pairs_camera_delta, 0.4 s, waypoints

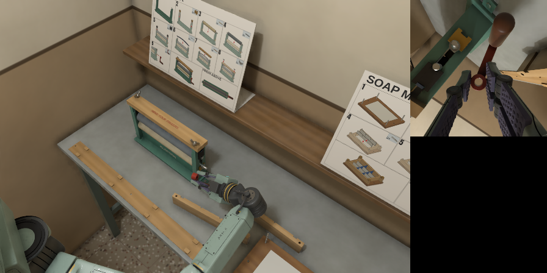R -17 146 1196, -64 -20 74, -32 95 -2, 22. Base. Camera 1911, -2 -66 -75

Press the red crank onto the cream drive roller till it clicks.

position x=+39 y=-8 z=-5 rotation rx=-8.5 ry=-0.1 rz=+18.8 grip=-22 | base forward=+0 left=+0 turn_left=+0.0
